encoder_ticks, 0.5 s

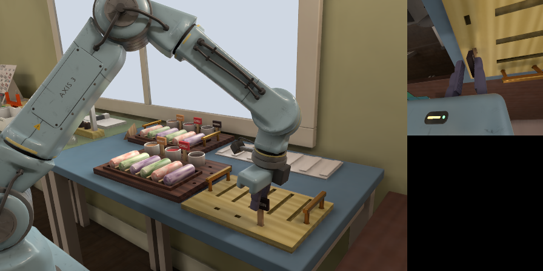R joints 20 36 -27 100 8 68 11, 463 -293 75, 0 17 -98, 100 0 0, 20. Torso joints 486. Base. Camera -89 -628 415, 72 63 -29, 65 -76 -5
2281,2455,1741,3181,2144,2823,2171,20,486,0,0,2048

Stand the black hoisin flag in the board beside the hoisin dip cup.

2280,2454,1739,3182,2146,2822,2176,0,486,0,0,2048
